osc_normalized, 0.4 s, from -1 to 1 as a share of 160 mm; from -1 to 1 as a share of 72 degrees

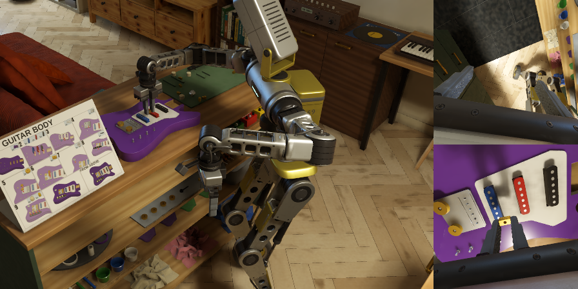R 467 -285 96, -1 0 -100, -85 -53 1, 19. L 379 432 236, 0 0 -100, 0 -100 0, 110. Base. Camera 634 1447 1189, -21 -78 -59, -97 23 4

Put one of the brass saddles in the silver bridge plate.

[0.268, 0.231, -0.079, 0.006, -0.001, 0.048, 1.00, 0.000, 0.000, 0.000, 0.000, 0.000, 0.000, -1.00, 0.000, 0.000, 0.000]
